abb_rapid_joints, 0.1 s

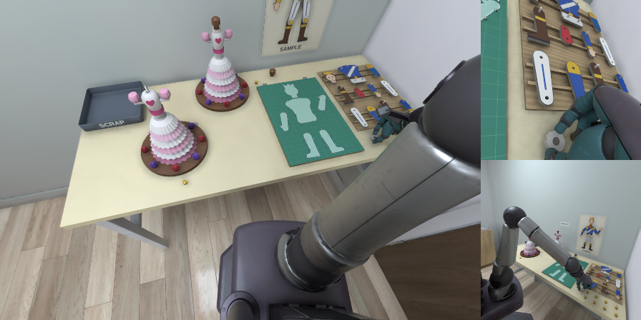R joints 38 16 -10 110 47 30 -65, 436 -289 16, 1 3 -100, 96 -30 0, 9, tips 15 30 124, 16 64 125, 6 44 71, -10 40 64, -21 39 58. Torso joints 436. Base. Camera 9 155 546, 52 2 -86, 3 -100 0
MoveAbsJ [38.3,16.2,-9.6,109.8,46.9,29.7,-65.5], vmax, fine, tool0;
g_MoveTo 8.8;
Set_thumb [15.3,30.2,124.2];
Set_index [15.9,64.1,125.0];
Set_middle [6.5,43.8,71.3];
Set_ring [-9.7,40.0,63.6];
Set_little [-20.9,39.4,57.5];
Set_torso [436.3];
Set_base [0.0,0.0,0.0];

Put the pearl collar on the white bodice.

MoveAbsJ [34.7,12.9,-10.7,110.1,41.9,31.0,-59.2], vmax, fine, tool0;
g_MoveTo 0.0;
Set_thumb [16.3,39.4,121.8];
Set_index [17.1,56.0,122.7];
Set_middle [6.5,43.8,68.3];
Set_ring [-9.7,40.1,61.5];
Set_little [-19.9,39.4,54.5];
Set_base [0.0,0.1,0.0];
